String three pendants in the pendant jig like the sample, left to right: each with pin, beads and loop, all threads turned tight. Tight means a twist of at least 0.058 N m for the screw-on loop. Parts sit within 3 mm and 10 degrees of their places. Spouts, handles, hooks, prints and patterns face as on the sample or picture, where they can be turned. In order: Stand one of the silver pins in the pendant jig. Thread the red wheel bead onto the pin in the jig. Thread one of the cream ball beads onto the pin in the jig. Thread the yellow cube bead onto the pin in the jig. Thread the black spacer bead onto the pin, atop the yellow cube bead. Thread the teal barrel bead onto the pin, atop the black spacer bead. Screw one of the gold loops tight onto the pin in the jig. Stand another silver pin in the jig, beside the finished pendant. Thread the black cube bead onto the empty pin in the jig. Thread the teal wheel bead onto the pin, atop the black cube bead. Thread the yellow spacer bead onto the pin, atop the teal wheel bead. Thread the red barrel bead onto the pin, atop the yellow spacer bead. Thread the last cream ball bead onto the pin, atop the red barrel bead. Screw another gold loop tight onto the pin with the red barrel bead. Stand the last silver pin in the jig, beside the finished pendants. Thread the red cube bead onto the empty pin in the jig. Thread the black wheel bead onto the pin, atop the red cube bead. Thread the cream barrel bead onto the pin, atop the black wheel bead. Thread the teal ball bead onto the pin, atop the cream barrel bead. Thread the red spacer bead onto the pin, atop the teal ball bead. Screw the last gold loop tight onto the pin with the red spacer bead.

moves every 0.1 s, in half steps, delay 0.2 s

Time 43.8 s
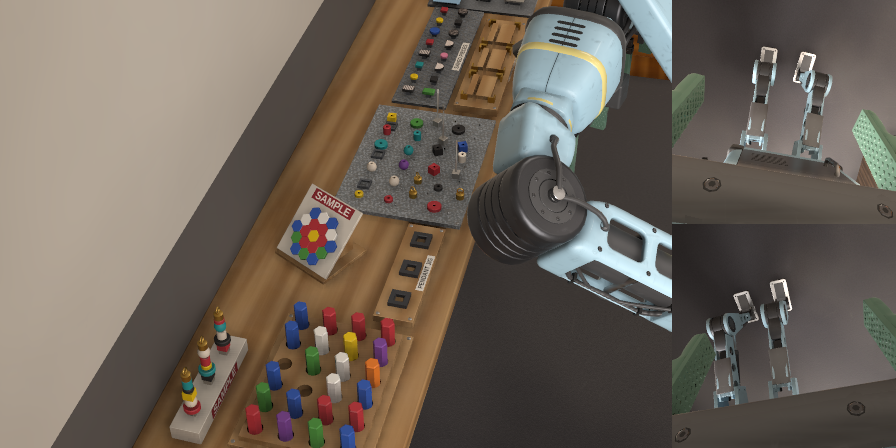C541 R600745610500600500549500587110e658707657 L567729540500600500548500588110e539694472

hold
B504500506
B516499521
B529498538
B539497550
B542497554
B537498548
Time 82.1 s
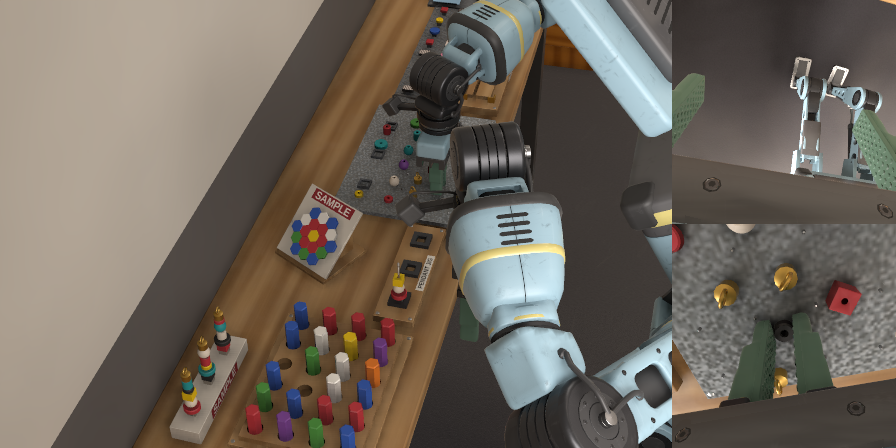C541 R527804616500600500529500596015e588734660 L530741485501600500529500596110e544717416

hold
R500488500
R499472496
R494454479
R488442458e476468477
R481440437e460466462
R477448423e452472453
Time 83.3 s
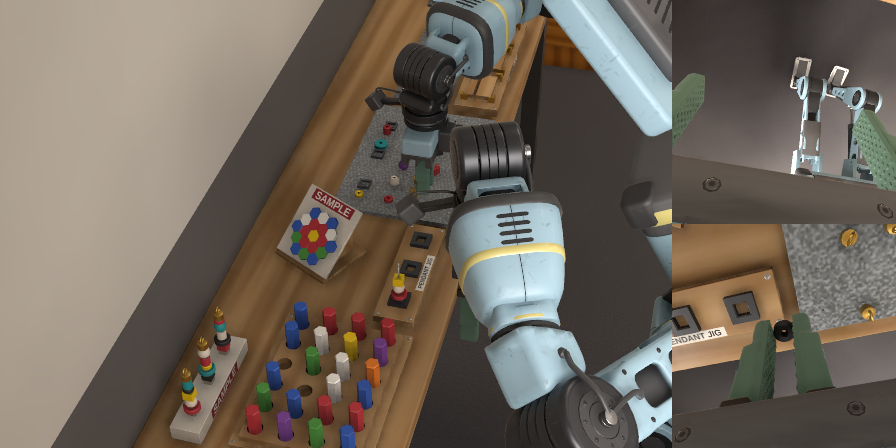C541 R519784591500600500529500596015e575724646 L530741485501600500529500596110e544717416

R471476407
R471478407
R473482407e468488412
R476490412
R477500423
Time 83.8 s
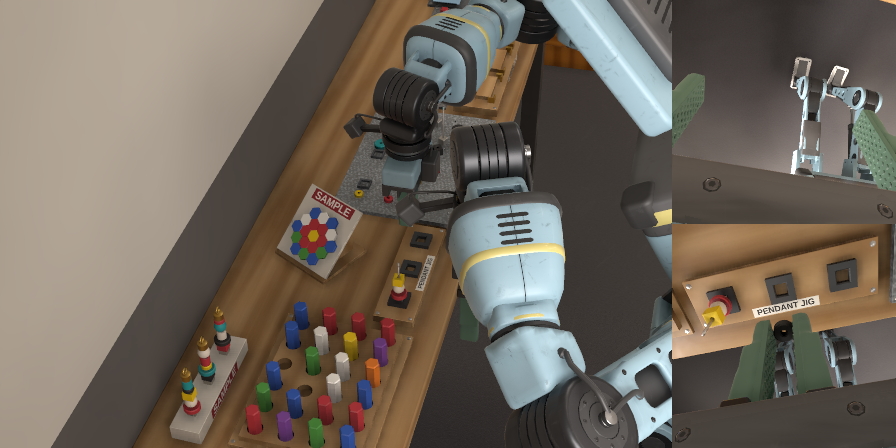C541 R511777565500600500529500596015e563722624 L530741485501600500529500596110e544717416

R484510451
R493516477
R496512492
hold
hold
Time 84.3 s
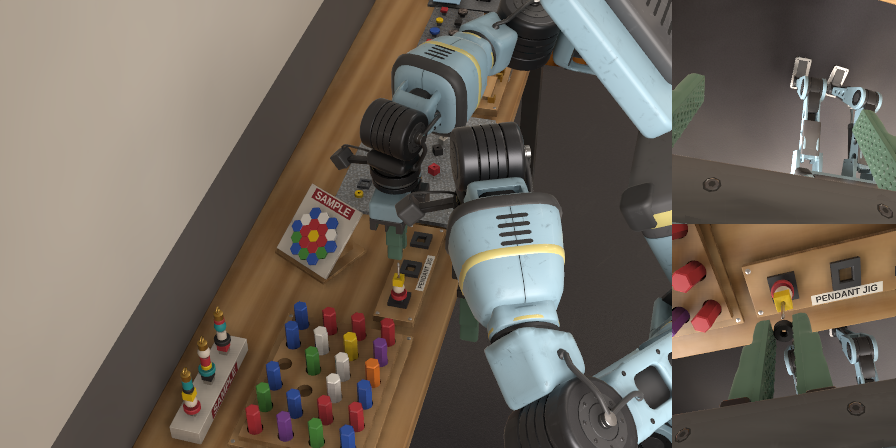C541 R507778550500600500529500596015e558722607 L530741485501600500529500596110e544717416

hold
R502512501
R502524501
R500524500
R501520498
R501526498
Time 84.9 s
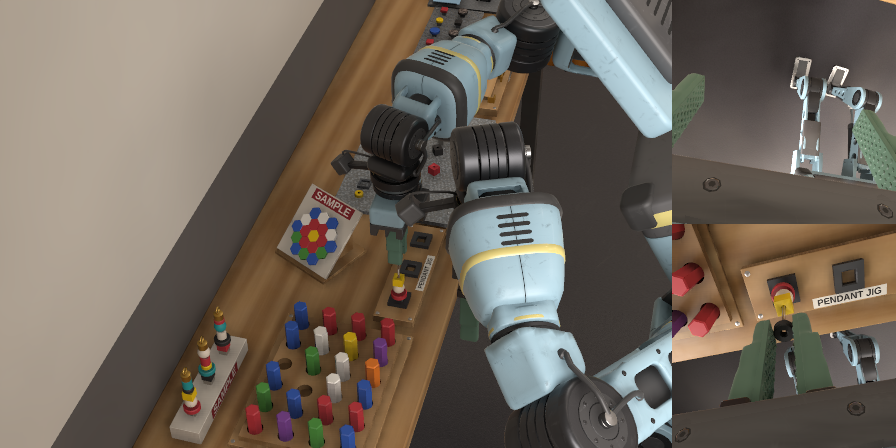C541 R507781550500600500529500596015e557724608 L530741485501600500529500596110e544717416

R500532500
R500530500
R500524500
R500512500
hold
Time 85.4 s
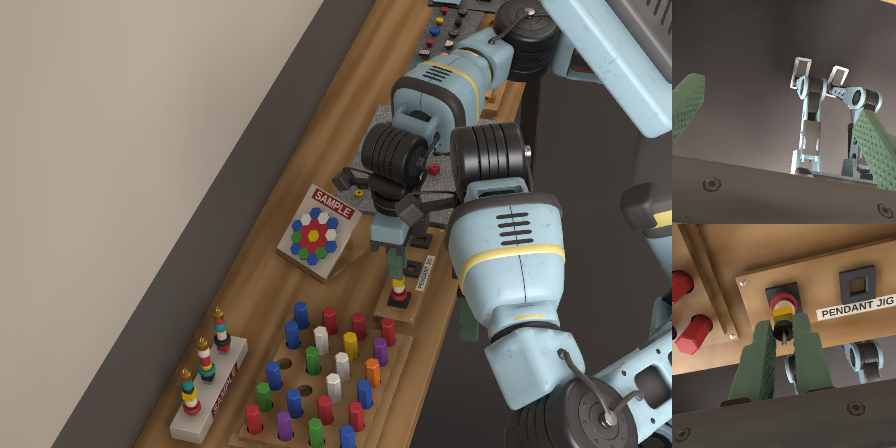C541 R507788550500600500529500596015e557728608 L530741485501600500529500596110e544717416

hold
R500500500500502500510
R500500500500502500507
hold
hold
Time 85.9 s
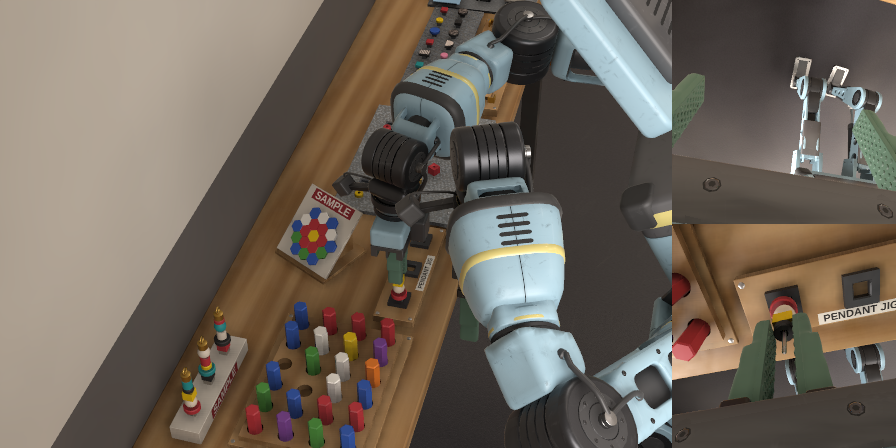C541 R507790550500600500529500596017e557729608 L530741485501600500529500596110e544717416

R500494500
R500482500
R499468502
R499458502
R501458515
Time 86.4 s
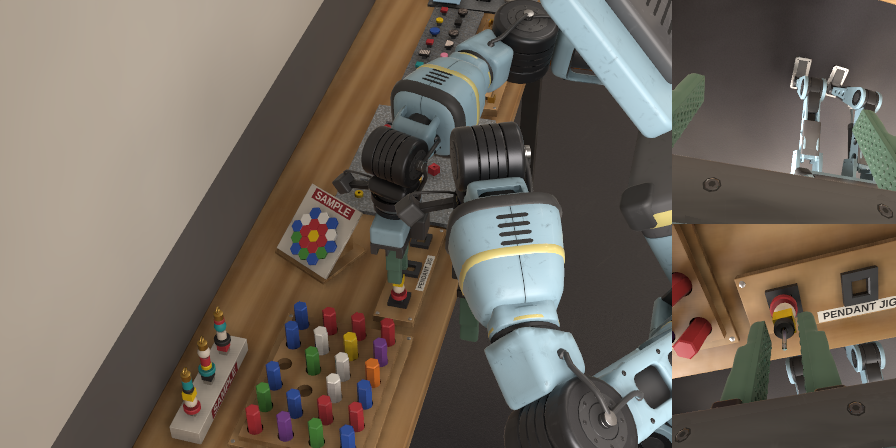C541 R507788550500600500529500596022e557728608 L530741485501600500529500596110e544717416

R506468540
R508480568
R511488590e524486575
R513494601e528490581
R513498601500502500500e533496580
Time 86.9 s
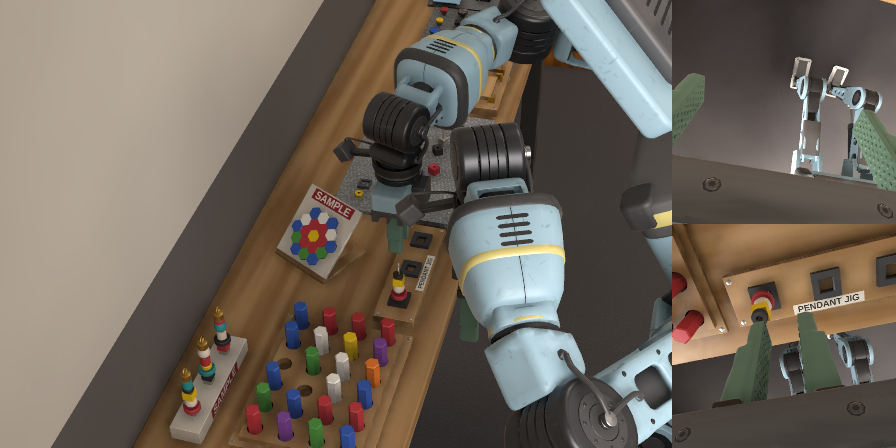C541 R508779559499600500529500596022e559723615 L530741485501600500529500596110e544717416

R513500603e536502577
R513502603501502498500e540502572
R513504603501504498500e540504565
R513502601e543504562
R513504603e546504559
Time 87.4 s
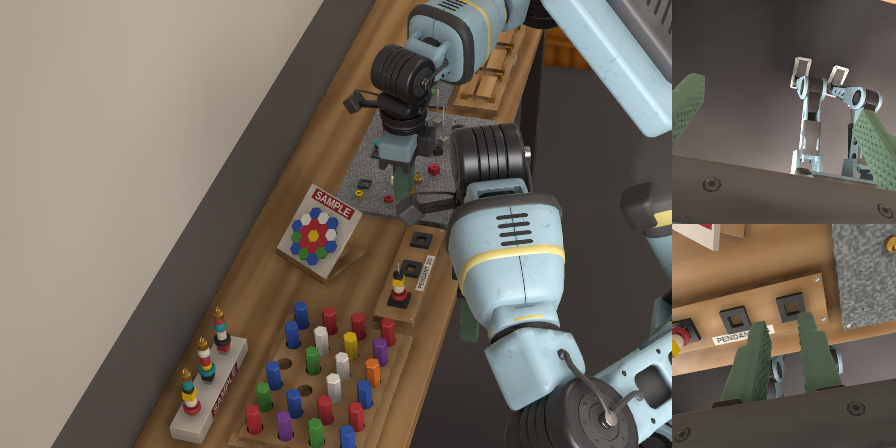C541 R512779587500600500531500595022e569722637 L530741485501600500529500596110e544717416

R513502603500502500500
R513502603
R513504603500502500500
R511506602
R513510603502504501500
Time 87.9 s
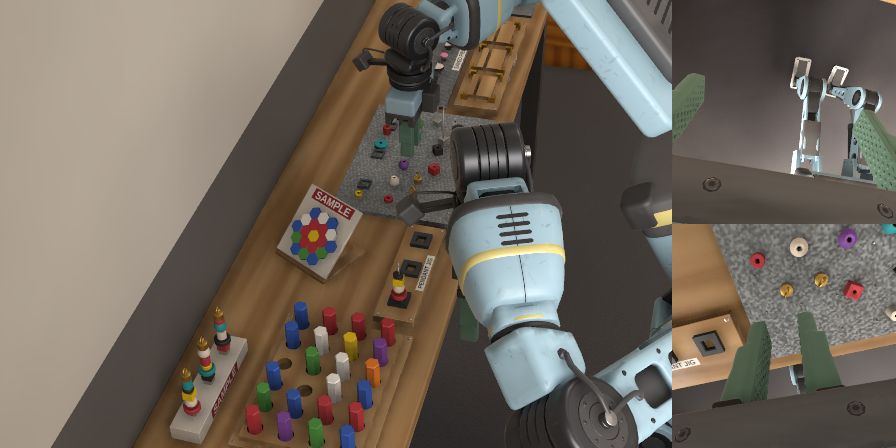C541 R516779615500600500533500594022e582724653 L530741485501600500529500596110e544717416

R512520599
R513532597e533514528
R511546583500502500500e527514521
R507558561e517524514
R503558535
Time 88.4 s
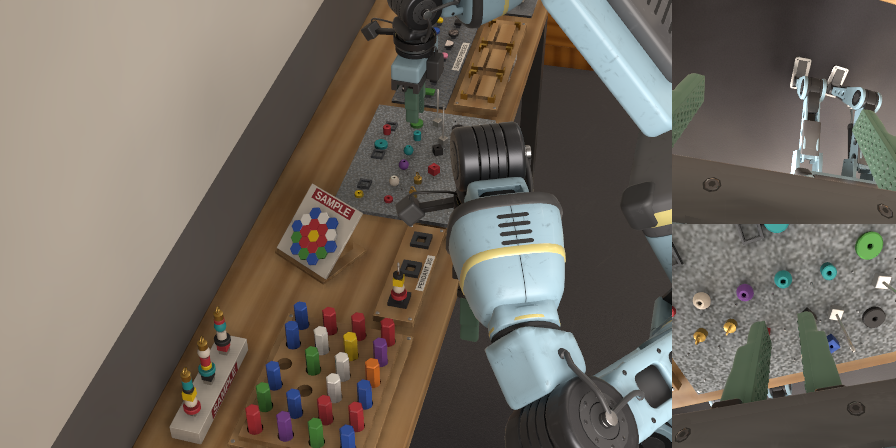C541 R519784643500600500535500594022e593728663 L530741485501600500529500596110e544717416

R501542515
R501526504
R500510500
hold
hold
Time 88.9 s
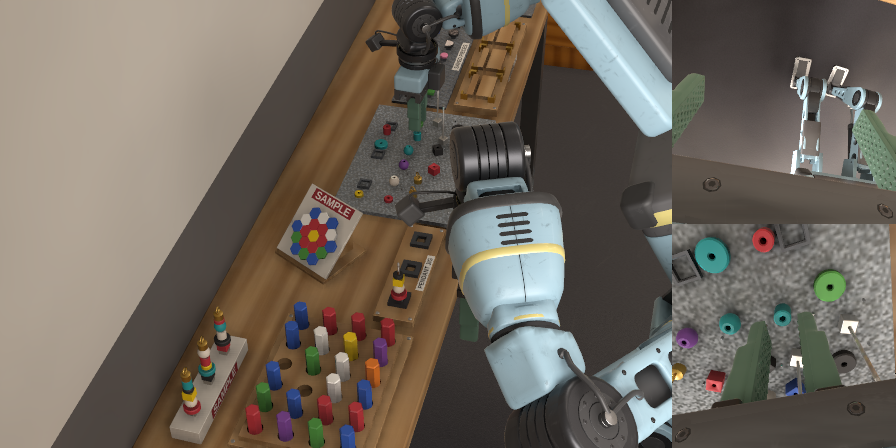C541 R521796652500600500535500594022e595733665 L530741485501600500529500596110e544717416

hold
R500512500
R501522498
R501524498
R500518500
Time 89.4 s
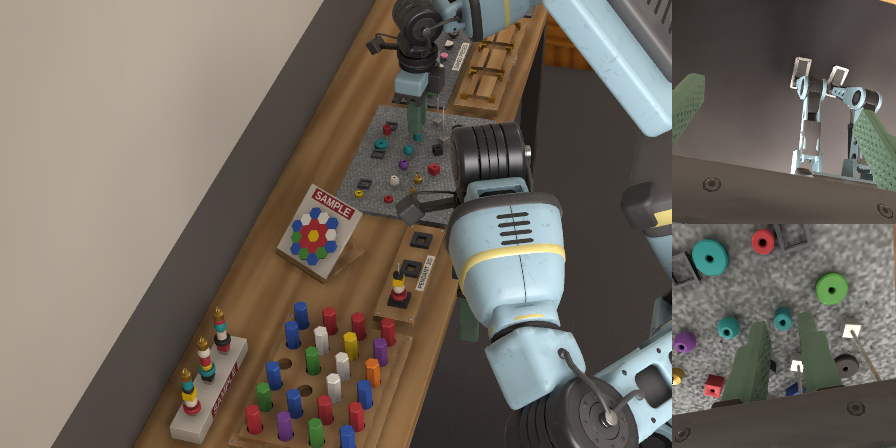C541 R521799652500600500536500593022e595734665 L530741485501600500529500596110e544717416

R500510500
hold
hold
R500500500500500500488
hold
hold
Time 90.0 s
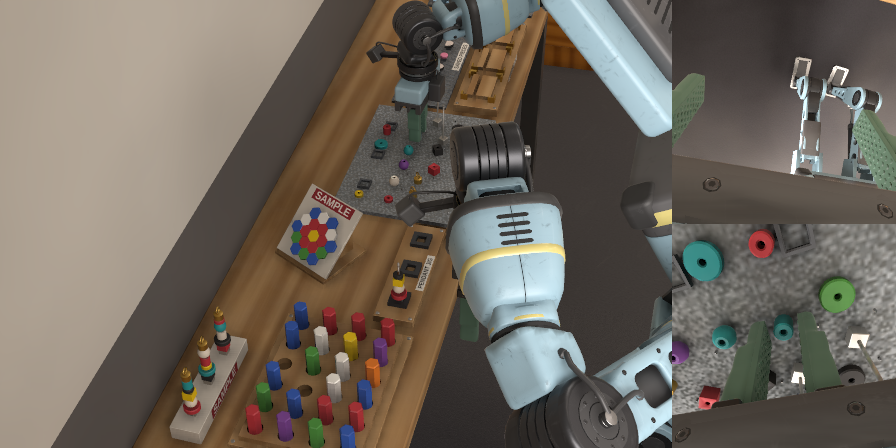C541 R521802652500600500535500593022e595735665 L530741485501600500529500596110e544717416

hold
hold
R500500500500500500496
R500500500500500500504
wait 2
R500486500
R499470496
R497450472
R493440445
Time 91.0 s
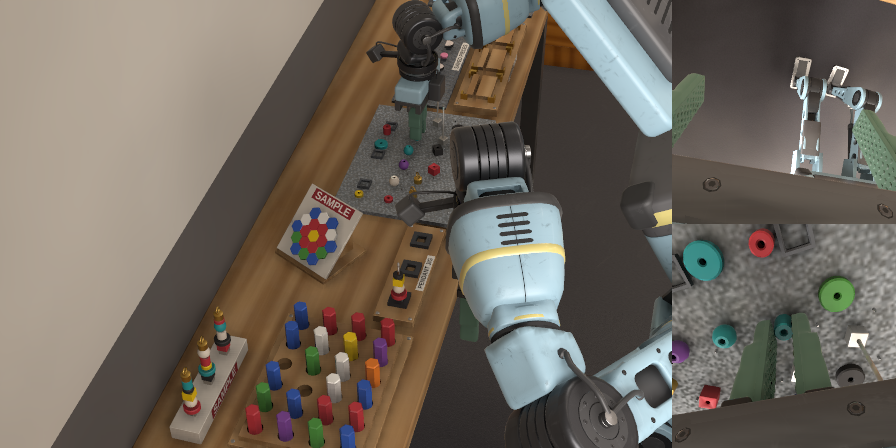C541 R521801652500600500535500593013e595735665 L530741485501600500529500596110e544717416

R490444421
R487456405501498498500e464470474
R487466397e459472466
R488472395498498499500e457480463
R486478394498496499500
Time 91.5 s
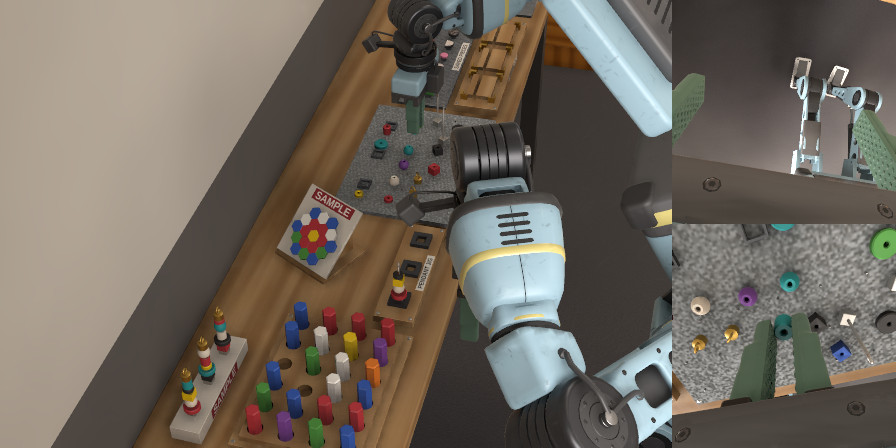C541 R519787635500600500535500594013e590728661 L530741485501600500529500596110e544717416

R486480393
R485480392500498500500
R486480394500498500500
R486480393
R486480393500498500500e458482434
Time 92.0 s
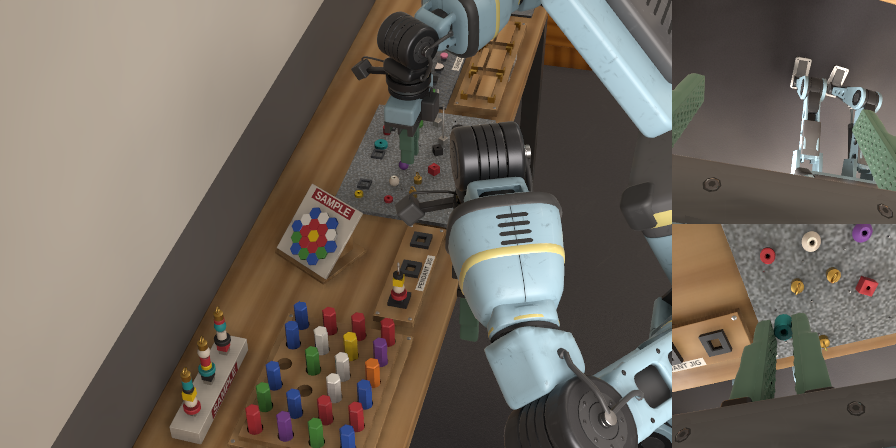C541 R515780606500600500533500594013e577724649 L530741485501600500529500596110e544717416

R486480394500496500500e460480428
R486480394
R486484393499498502500
R488490395499498502500
R487496397
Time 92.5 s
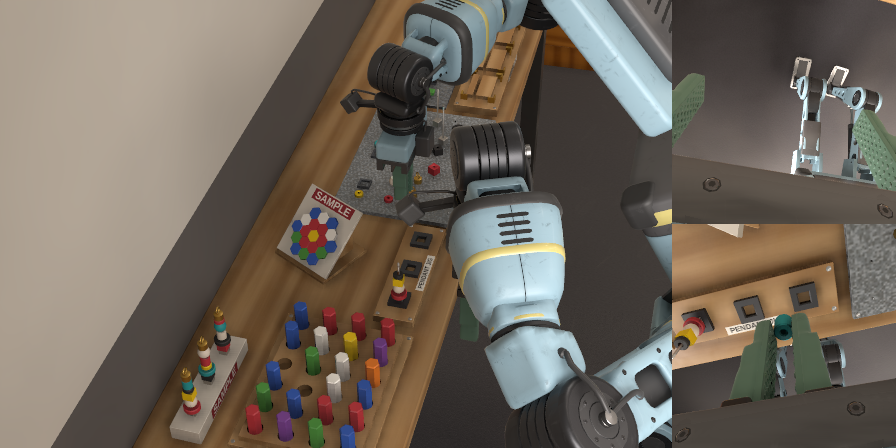C541 R510775577501600501531499595013e565720629 L530741485501600500529500596110e544717416

R488504408498498499500
R493514439
R497520470
R499514489
hold
